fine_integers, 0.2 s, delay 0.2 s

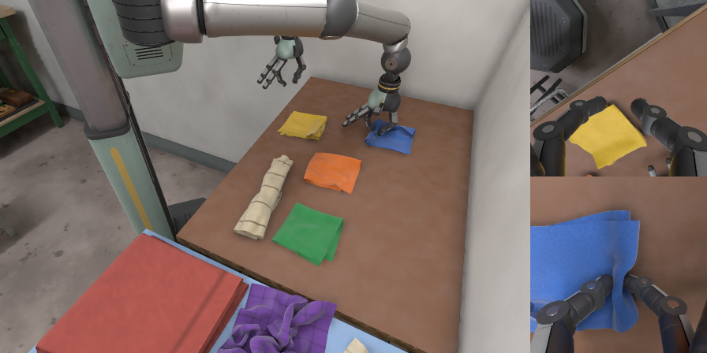R 676 -208 820, 0 -1 -100, -71 70 -1, 3, tips 0 -13 145, 23 100 132, 0 7 148, -23 100 132. L 475 59 898, 1 -5 -100, 100 10 0, 24, tips 0 22 145, 23 -103 129, 0 -20 147, -23 -103 129. Base. Camera 87 -892 1429, 21 68 -70, 95 -31 -2
67618,-20791,81969,12137,-28886,186,259,0,-1304,14505,2303,10001,13155,0,725,14754,-2303,9989,13164,47477,5940,89840,20825,22940,-507,2360,0,2155,14469,2303,-10280,12890,0,-1975,14676,-2303,-10261,12917,0,0,0

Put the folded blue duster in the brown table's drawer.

67669,-20873,82443,12126,-28870,139,0,0,396,13705,2303,9085,13844,0,-1775,13354,-2303,9073,13854,47506,5945,89831,20830,22943,-504,2334,0,2138,14471,2303,-10308,12936,0,-1964,14681,-2303,-10214,13019,6,-2,4
